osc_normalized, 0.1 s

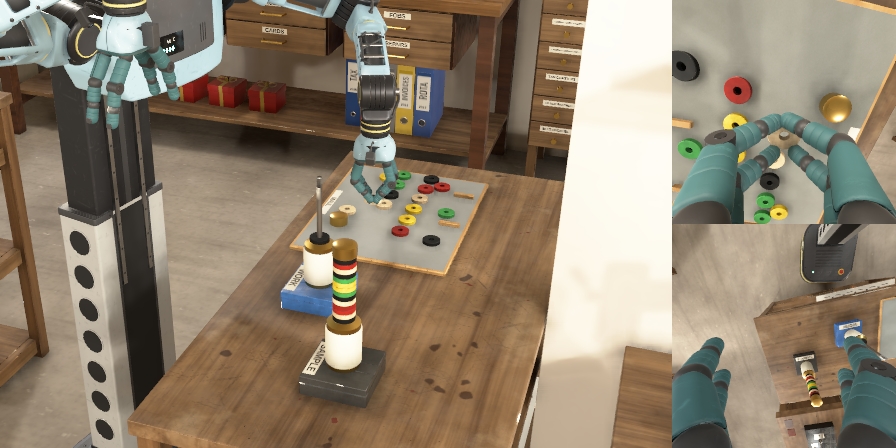R 343 -377 453, 0 0 -100, 0 100 0, 112, tips 19 -66 131, 19 66 131, -19 66 131, -19 -66 131. L 415 216 76, 0 -1 -100, -92 -38 0, 0, tips 20 4 128, 19 -8 129, -19 -11 130, -19 12 130. Base. Camera 1265 -1345 953, -45 76 -47, 85 52 1

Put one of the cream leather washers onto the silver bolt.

[0.000, -0.003, -0.001, 0.000, 0.000, 0.000, -1.00, 0.000, 0.000, 0.000, 0.000, 0.000, 0.000, 0.000, 0.000, 0.000, 0.000, 0.000, 0.000, 0.018, -0.111, 0.099, -0.010, -0.005, 0.012, 1.00, 0.000, 0.000, 0.000, 0.000, 0.000, 0.000, 0.000, 0.000, 0.000, 0.000, 0.000, 0.000, 0.000, 0.000, 0.000]
